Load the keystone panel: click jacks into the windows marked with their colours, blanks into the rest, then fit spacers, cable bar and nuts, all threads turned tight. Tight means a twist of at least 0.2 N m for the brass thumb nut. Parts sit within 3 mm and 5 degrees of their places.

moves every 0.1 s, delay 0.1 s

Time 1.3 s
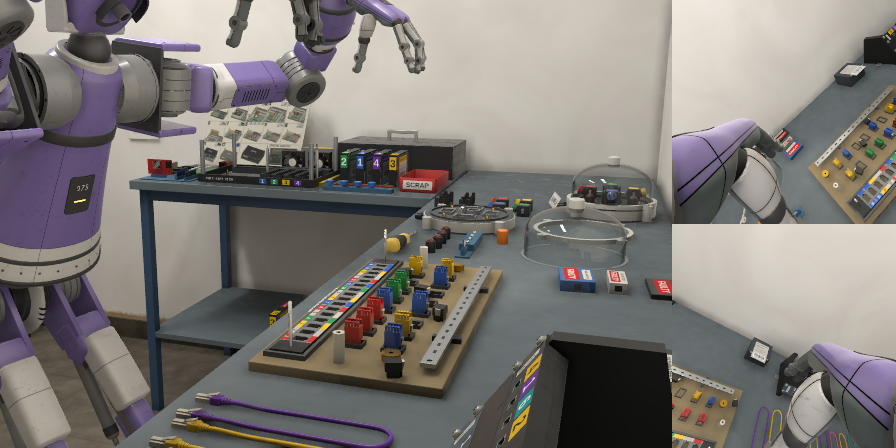C512 R481490476501600499585498447096t515488623i521606624m504606625r487607622e400483466 L522499603501600500415501553096t515512623i521394624m504394625r488393622e480507662

R500482500e498480503 L500481500e500484498
R500480500e497478504 L500480500e499482498
R501485499e497481504 L501485499e498484499
R502493499501500501500e497487502 L501493499500500501500e497489499
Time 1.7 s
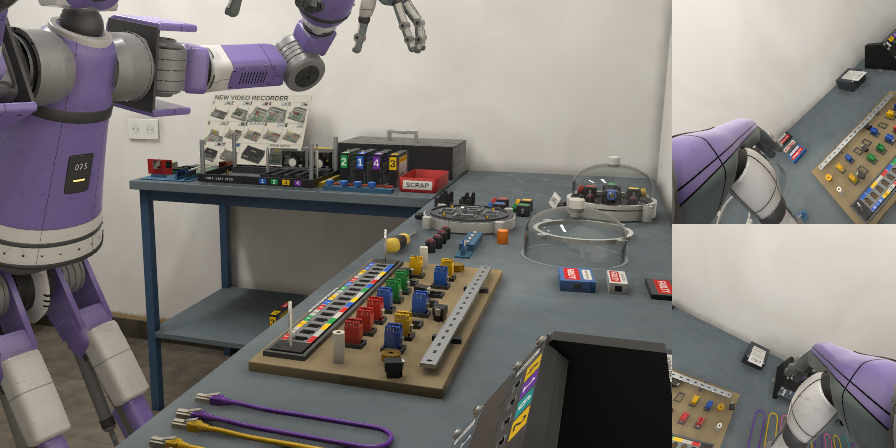C512 R481482477501600499585498447096t515488623i521606624m504606625r487607622e399473468 L522491603501600500415501553096t515512623i521394624m504394625r488393622e479499661

R502500499 L501499499500500501500e499496498
hold
hold
hold
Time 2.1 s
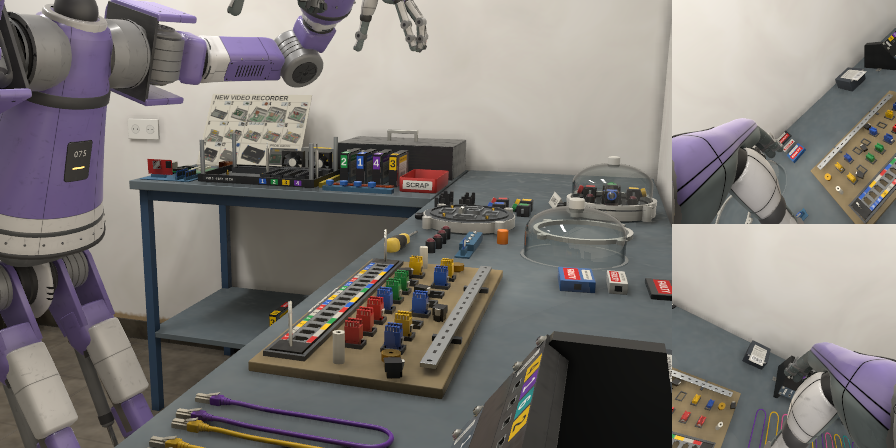C512 R482482476500600500585500447096t515488623i521606624m504606625r487607622e399470469 L523491603500600500415500553096t515512623i521394624m504394625r488393622e479497660

hold
L500499500 B501500501
B509500511
B522501528
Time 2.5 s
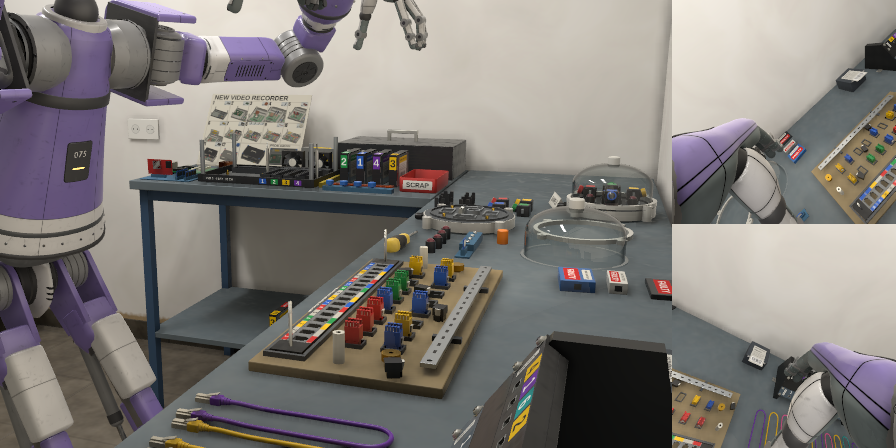C512 R482481477500600500585500447096t515488623i521606624m504606625r487607622e399470469 L523490603500600500415500553096t515512623i521394624m504394625r488393622e479497660

B535502544
B544503554
B546503556
B538502547
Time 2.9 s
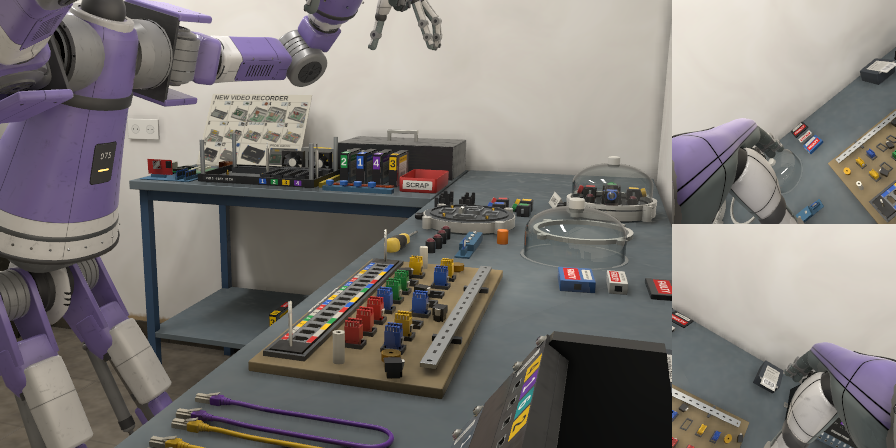C512 R511482484500600500591500459096t515488623i521606624m504606625r487607622e424470466 L533490615500600500409500541096t515512623i521394624m504394625r487393622e481497666

B526501533
B511500515
hold
R496498500
